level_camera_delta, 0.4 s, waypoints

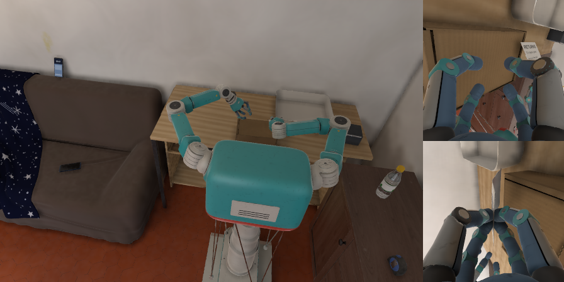R 384 996 1208, 15 46 87, -75 63 -20, 2, tips 0 -8 121, 7 0 122, 0 7 121, -9 0 121. L 229 1004 1291, 69 72 3, 48 -49 72, 39, tips 0 26 123, 26 0 123, 0 -26 123, -27 0 123. Base. Camera 1155, 2 69 72, 100 -2 0

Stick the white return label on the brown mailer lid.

R424503507502497500498t501502499i490500494m500494496r502500499 L500500500500500500501t500500500i501500500m500499500r500500500 B500500500
